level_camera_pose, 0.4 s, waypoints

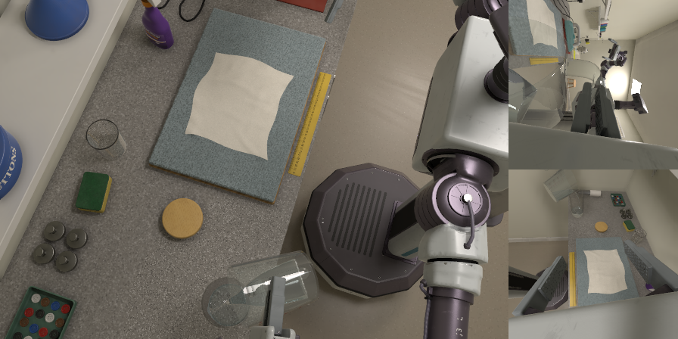R 93 739 577, -40 60 -70, -92 -31 26, 104. L 39 808 76, 12 5 99, 26 -96 1, 9. Camera 2045, 0 95 31, 100 0 0
R523685394460560430408469526104 L510702269512505599526404501009

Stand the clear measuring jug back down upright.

L513704270514508599534406503000
